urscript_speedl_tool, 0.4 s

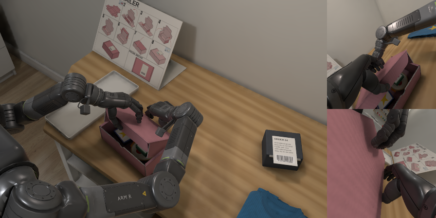R -39 1005 844, -18 97 19, -64 -26 72, 52, tips 14 13 124, 21 80 125, 4 80 125, -12 81 121, -28 83 109. L -123 906 769, 30 94 -13, -93 26 -27, 50, tips 16 -12 124, 21 -78 125, 4 -78 125, -12 -78 122, -28 -80 109. Base. Camera 1047, -1 74 68, 100 1 0

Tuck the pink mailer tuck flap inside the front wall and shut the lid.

speedl(in_tool([0.000, 0.000, 0.000, 0.00, 0.00, 0.00]), a=5) # right
rq_move(118) # right
set_thumb([0.002, 0.002, 0.002]) # right
set_index([0.000, 0.000, 0.000]) # right
set_middle([0.000, 0.000, 0.000]) # right
set_ring([0.000, 0.000, 0.000]) # right
set_little([0.000, 0.000, 0.000]) # right
speedl(in_tool([-0.002, 0.017, 0.034, 0.01, 0.00, 0.00]), a=5) # left
rq_move(170) # left
set_thumb([-0.003, -0.006, 0.001]) # left
set_index([0.000, 0.000, 0.000]) # left
set_middle([0.000, 0.000, 0.000]) # left
set_ring([0.000, 0.000, 0.000]) # left
set_little([0.000, 0.000, 0.000]) # left
set_base([0.000, 0.000, 0.000])
